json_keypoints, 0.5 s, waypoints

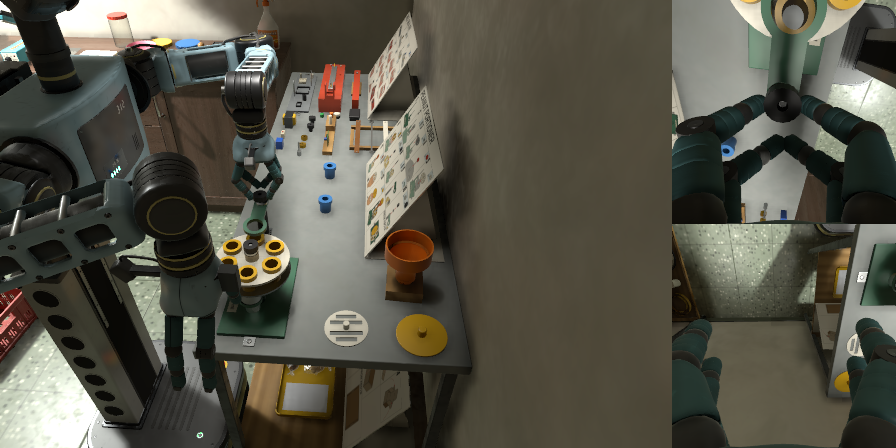R 404 -401 1147, 0 0 -100, 0 100 0, 112, tips 19 -66 131, 19 66 131, -19 66 131, -19 -66 131. L 379 32 1068, 1 0 -100, -99 -10 -1, 22, tips 18 18 131, 19 -20 131, -19 -6 127, -19 6 127. Base. Camera 588 -749 1631, -5 77 -64, 100 6 0
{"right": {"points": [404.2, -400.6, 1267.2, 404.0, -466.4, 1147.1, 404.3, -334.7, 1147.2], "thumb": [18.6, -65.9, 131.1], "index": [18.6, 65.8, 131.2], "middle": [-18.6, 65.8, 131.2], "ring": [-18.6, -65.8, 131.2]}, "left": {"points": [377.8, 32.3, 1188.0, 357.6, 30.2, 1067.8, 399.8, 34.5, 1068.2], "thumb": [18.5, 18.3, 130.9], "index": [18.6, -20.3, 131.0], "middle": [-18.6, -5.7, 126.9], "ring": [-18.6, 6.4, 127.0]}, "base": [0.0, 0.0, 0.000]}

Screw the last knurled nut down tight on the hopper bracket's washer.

{"right": {"points": [403.6, -400.5, 1267.3, 403.8, -466.2, 1147.3, 403.9, -334.5, 1147.4], "thumb": [18.6, -65.8, 131.2], "index": [18.6, 65.7, 131.2], "middle": [-18.6, 65.7, 131.2], "ring": [-18.6, -65.7, 131.2]}, "left": {"points": [398.2, 24.4, 1188.2, 391.4, 36.1, 1068.1, 405.2, 11.7, 1068.2], "thumb": [18.4, 5.5, 126.7], "index": [18.6, 1.6, 122.0], "middle": [-18.6, 1.0, 123.8], "ring": [-18.6, -0.2, 124.1]}, "base": [-0.1, 0.0, 0.000]}
